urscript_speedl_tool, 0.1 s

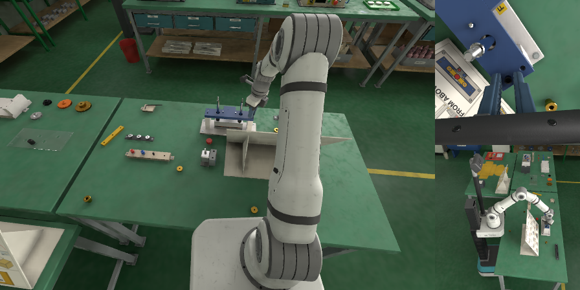R 161 632 651, -8 100 3, 62 3 79, 15. Base. Head -2 53. Camera 764, 0 80 60, 100 0 0

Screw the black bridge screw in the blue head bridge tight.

speedl(in_tool([0.002, -0.001, -0.006, -0.02, -0.06, -2.14]), a=5)
rq_move(221)
set_base([0.000, 0.000, 0.00])
set_head([0.00, 0.00])
